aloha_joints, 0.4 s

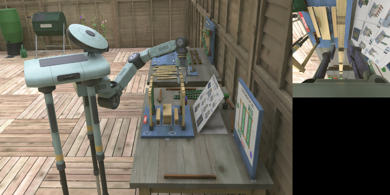R joints -41 117 71 79 51 105 -118, 704 -101 298, -11 -23 -97, 91 -42 0, 34. Torso joints 616. Base. Camera -154 -1719 962, 32 86 -39, 93 -36 -4
[-0.707, 2.043, 1.235, 1.383, 0.891, 1.841, -2.059, 0.29, 0.616, 0.000, 0.000, 0.000]

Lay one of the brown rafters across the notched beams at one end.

[-0.666, 2.102, 1.223, 1.249, 0.867, 1.924, -2.024, 0.00, 0.616, 0.000, 0.000, 0.000]
